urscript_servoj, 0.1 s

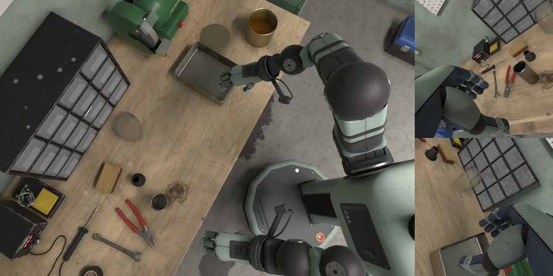R joints 154 7 -89 140 -66 1 -49, 300 -461 186, 14 -7 -99, 95 -27 16, 53, tips 13 7 105, 18 72 106, 3 72 105, -10 73 102. L joints 145 2 74 103 59 -6 1, 452 -90 274, 11 -7 -99, -95 29 -13, 53, tips 13 -6 105, 18 -72 106, 3 -72 105, -10 -72 102. Torso joints 738. Camera 474 -184 965, -7 -19 -98, -96 27 2
servoj([2.6862, 0.1135, -1.5449, 2.4510, -1.1589, 0.0261, -0.8467]) # right
rq_move(88) # right
set_thumb([0.013, 0.007, 0.105]) # right
set_index([0.018, 0.072, 0.106]) # right
set_middle([0.003, 0.072, 0.105]) # right
set_ring([-0.010, 0.073, 0.102]) # right
servoj([2.5347, 0.0384, 1.2876, 1.7988, 1.0245, -0.1009, 0.0136]) # left
rq_move(87) # left
set_thumb([0.013, -0.006, 0.105]) # left
set_index([0.018, -0.072, 0.106]) # left
set_middle([0.003, -0.072, 0.105]) # left
set_ring([-0.010, -0.072, 0.102]) # left
set_torso([0.738])

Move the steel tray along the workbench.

servoj([2.6784, 0.3304, -1.5151, 2.5080, -1.1801, 0.2898, -1.0011]) # right
rq_move(151) # right
set_thumb([0.013, 0.018, 0.105]) # right
set_index([0.018, 0.061, 0.106]) # right
set_middle([0.003, 0.061, 0.105]) # right
set_ring([-0.010, 0.062, 0.102]) # right
servoj([2.4975, 0.0584, 1.2991, 1.9329, 0.9342, 0.0554, -0.0033]) # left
rq_move(150) # left
set_thumb([0.013, -0.017, 0.105]) # left
set_index([0.018, -0.061, 0.106]) # left
set_middle([0.003, -0.061, 0.105]) # left
set_ring([-0.010, -0.061, 0.102]) # left
